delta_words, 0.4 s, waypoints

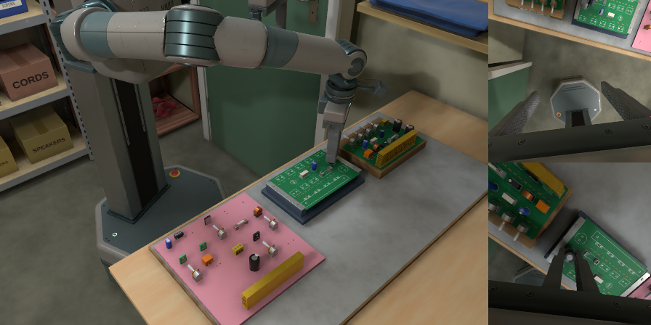R 206 681 853, 0 100 0, -34 0 -94, 20. L 51 488 1035, 0 100 0, -47 0 -88, 128. Base. Camera 753, -2 64 77, 100 2 0

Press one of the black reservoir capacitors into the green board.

R down 1 near 1 tipaway 0 open 15 L right 2 down 1 near 1 tipaway 0 B500500500
